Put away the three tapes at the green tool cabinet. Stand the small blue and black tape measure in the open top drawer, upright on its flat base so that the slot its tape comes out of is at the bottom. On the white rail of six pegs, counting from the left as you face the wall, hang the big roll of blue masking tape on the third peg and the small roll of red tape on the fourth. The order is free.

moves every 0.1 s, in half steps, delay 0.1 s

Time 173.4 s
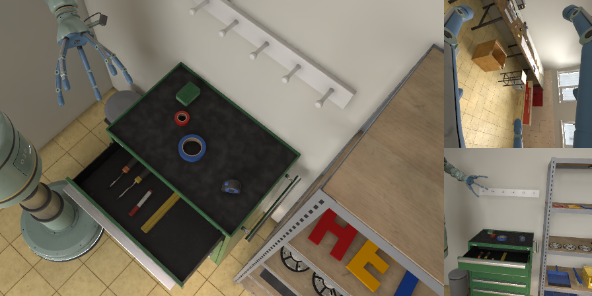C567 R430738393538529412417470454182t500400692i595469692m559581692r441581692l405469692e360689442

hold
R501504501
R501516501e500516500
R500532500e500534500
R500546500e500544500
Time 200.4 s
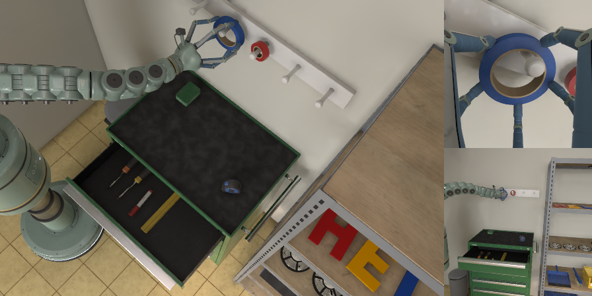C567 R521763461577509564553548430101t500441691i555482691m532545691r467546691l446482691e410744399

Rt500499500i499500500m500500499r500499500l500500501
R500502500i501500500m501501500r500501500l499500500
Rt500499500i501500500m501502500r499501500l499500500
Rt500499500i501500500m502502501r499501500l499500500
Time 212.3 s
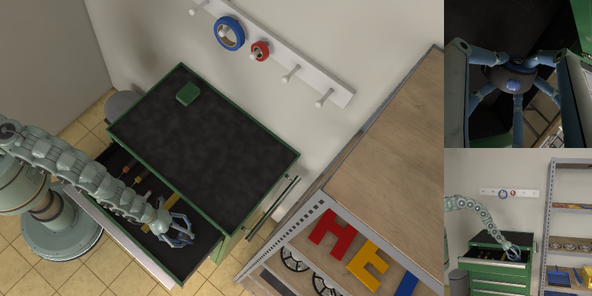C567 R491898325561577481541448425042t500468691i519494691m517524691r488517691l468490690e419791348

Ri462515481r525469481l535513487
Ri462515480m477470485r525470481l535513487
Ri463515481m477470485r525470481l535513487
Ri463515481m477470485r525469481l535514487
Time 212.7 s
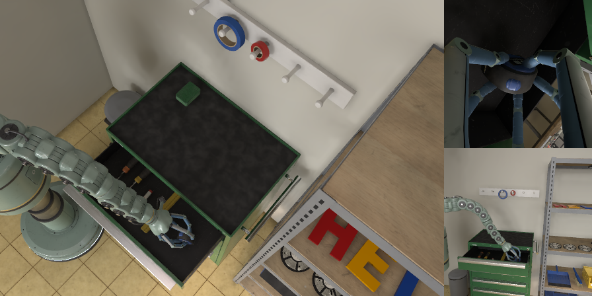C567 R490901325561577481541448425042t500468691i519494691m517524691r488517691l468490690e420793349

Ri462515480m477470485r525469481l535514487
R500508500499500499500i462515480m477470485r525470481l534514487
R501522501i463515481m477470485r525470481l534514487
R500526503499500499500i463515481m477470485r525470481l534514487
R501520501i462515480m477470485r525470481l534514487
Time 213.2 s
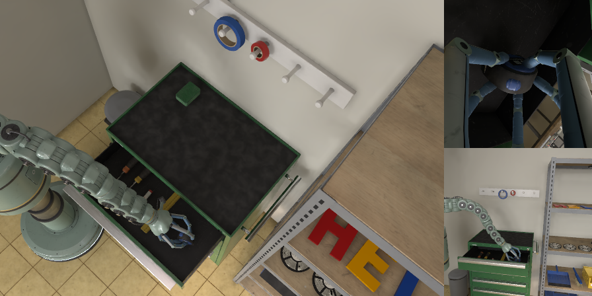C567 R491903326562576480541448425042t500468691i519494691m517524691r488517691l468490690e420796349

R499518501i462516480m477470485r525470481l534514487
R497516500i463516480m477470485r525470481l534514487
R496510501i463516481m477470485r525470481l534514487
Ri463516481m477470485r526470481l534514487
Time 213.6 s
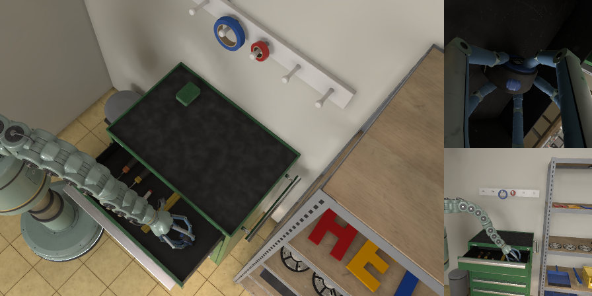C567 R491907326562576480540447425042t500468691i519494691m517524691r488517691l468490690e420800350

Ri462516480m477470485r526470481l534514487
R500500500i462516480m477470485r526470481l534514487
Rt500522493i468514484m480474488r522474485l529512490
R500500500t500509498i486506495m491489496r510489495l513505497
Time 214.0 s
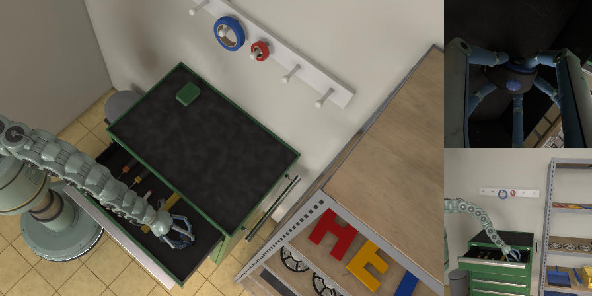C567 R491908326562576480540447425042t500468691i519494691m517524691r488517691l468490690e420801350

R500500500t500499500i500500501m500501500r500501500l499500500
Rt500499500i501500500
Rt500499500i501500500m501501500r499501500l499500500
Rt500499500i501500499m501501500r499501500l499500500
Rt500496500i504499500m502503500r498503500l497499500
Rt500489500i516495499m506508500r491513500l489497500
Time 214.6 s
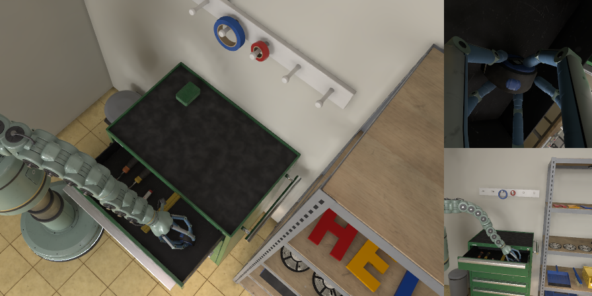C567 R491908326562576480540447425048t500465691i521493692m519526691r486519692l465489691e420801350

Rt500482500i524492500m509512500r486519500l482494500
R489484502t500483500i524492500m510514500r486519500l483494500
R474462507t500492500l492497500
R467446511t500500501i506498500l499500501
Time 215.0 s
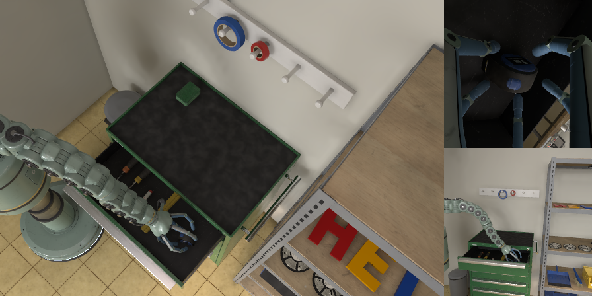C567 R490906326562576480540447425086t500447691i545485692m528539691r473538692l448483691e420799350

R470438508t500502501l503501501
R481428506t500502500l503501500
R493416504t500498500i502499500m501502501r498502500l501500500e474422491
R500404500t500492500i508498500m504506501r495507500l494498500
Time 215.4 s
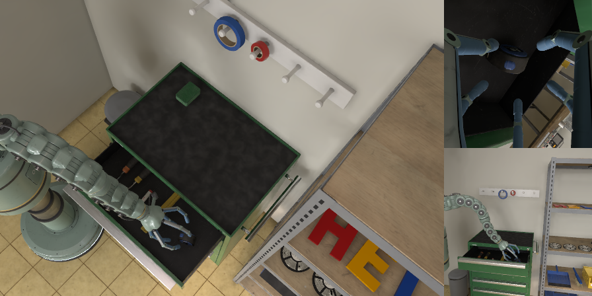C567 R484893328562576480540447425094t500447692i550484692m531543691r469542692l448483692e416785349

R499398501t500487500i512496500m507510500r492511500l488496500
R490396501500500500500t500485500i515495500m509513500r491513500l485495500
R477406507t500484500i516495500m510514500r490513500l484495500
R467426508t500486500i514495500m509512500r491512500l486495500
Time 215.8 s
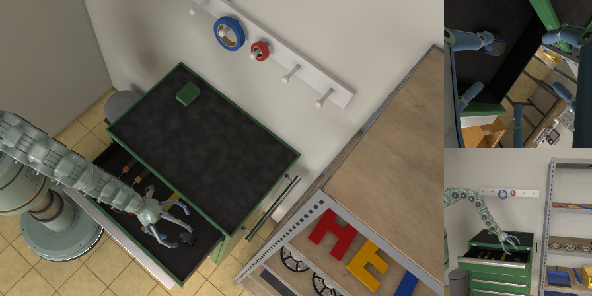C567 R483872329563575480540447425121t500433692i563480692m539554692r461554692l437479692e410766347

R470442505
R480470505
R494486500
hold
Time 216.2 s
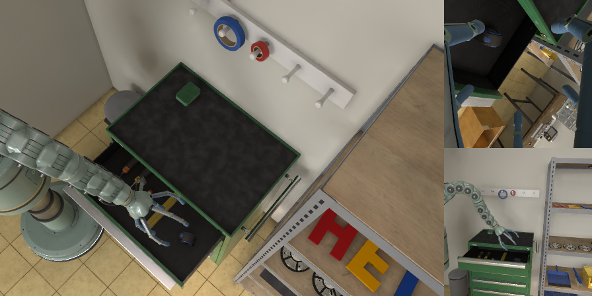C567 R476860331562575480540447425150t500419692i577475692m548566692r452566692l423475692e404753348

hold
hold
hold
hold
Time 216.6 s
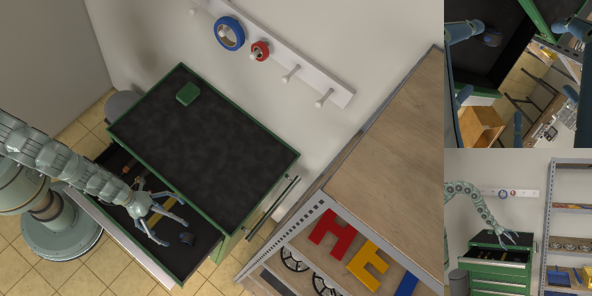C567 R476860331562576480540447425150t500419692i577475692m548566692r452566692l423475692e404753348

hold
hold
hold
hold
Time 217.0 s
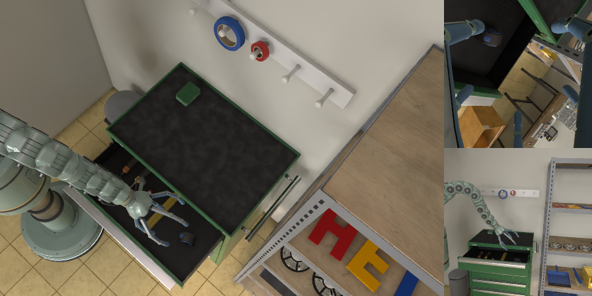C567 R476860331562576480540447425150t500419692i577475692m548566692r452566692l423475692e404753348

hold
hold
hold
hold
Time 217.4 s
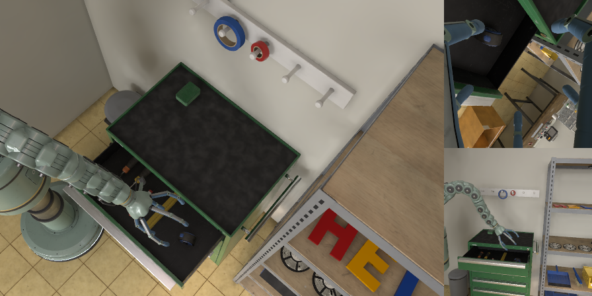C567 R476860331562576480540447425150t500419692i577475692m548566692r452566692l423475692e404753348

done
